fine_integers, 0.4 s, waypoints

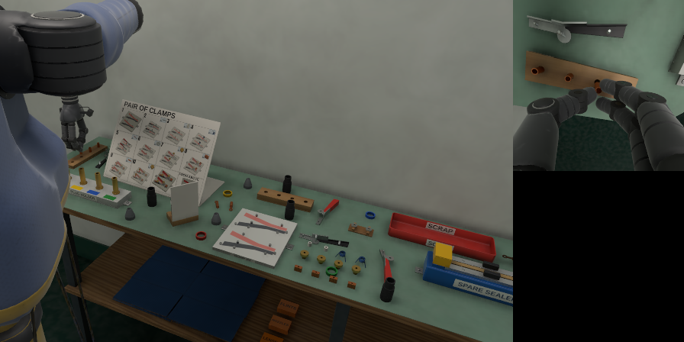R 891 -26 61, -9 -3 -100, -93 36 7, 0, tips 0 -13 176, 15 11 178, -15 7 177. Base. Camera -735 -443 863, 85 -16 -49, -16 -99 6
89134,-2580,6147,17291,-25132,-391,0,0,-1345,17581,1517,1096,17812,-1517,699,17681,0,0,0

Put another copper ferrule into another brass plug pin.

76800,-5011,12934,16423,-26652,1809,0,0,-988,17448,1517,619,17631,-1517,769,17607,-1,-2,1
